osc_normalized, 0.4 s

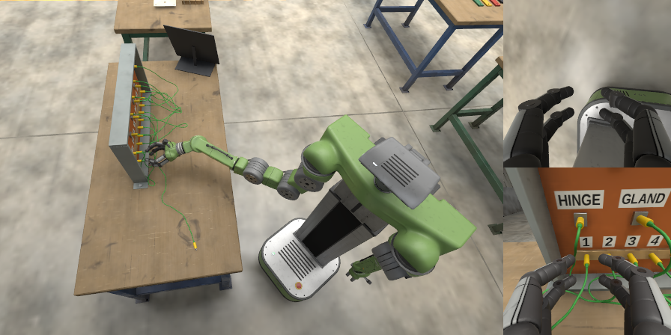R 507 -797 955, 82 -47 -31, -50 -87 0, 34, tips 18 -25 147, 18 25 147, -18 26 147, -18 -26 147. L -147 274 412, -27 11 -96, 96 1 -27, 40, tips 18 28 147, 18 -28 147, -18 -28 147, -18 28 147. Base. Camera 621 -3 2112, -36 -34 -87, -78 62 8

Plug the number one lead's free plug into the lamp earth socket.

[-0.061, 0.035, 0.024, 0.000, 0.000, 0.000, 0.47, 0.000, 0.000, 0.000, 0.000, 0.000, 0.000, 0.000, 0.000, 0.000, 0.000, 0.000, 0.000, 0.000, 0.000, 0.000, 0.000, 0.000, 0.000, 0.36, 0.000, 0.000, 0.000, 0.000, 0.000, 0.000, 0.000, 0.000, 0.000, 0.000, 0.000, 0.000, 0.000, 0.000, 0.000]
